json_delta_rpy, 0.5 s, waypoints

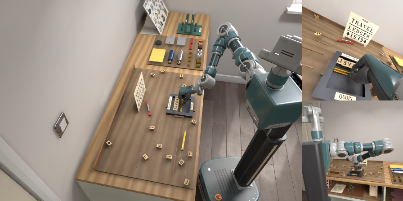R 356 -295 904, 17 15 -97, 87 -49 8, 0, tips 15 41 125, 17 55 126, 6 44 69, -10 41 60, -22 40 55. Base. Camera 670 630 2030, -8 -65 -75, -99 15 -2

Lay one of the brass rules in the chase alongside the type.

{"arm": {"position": {"x": 0.3, "y": 1.3, "z": -3.9}, "rotation": {"roll": -1.4, "pitch": 0.7, "yaw": 0.0}, "thumb": {"thumb_x": 0.8, "thumb_y": 6.6, "thumb_z": -1.9}, "index": {"index_x": 0.9, "index_y": -6.7, "index_z": -2.0}, "middle": {"middle_x": 0.0, "middle_y": 0.0, "middle_z": -0.1}, "ring": {"ring_x": 0.0, "ring_y": 0.1, "ring_z": -0.3}, "little": {"little_x": 0.3, "little_y": 0.0, "little_z": 0.0}}, "base": {"forward": 0.0, "left": -0.3, "turn_left": 0.0}}
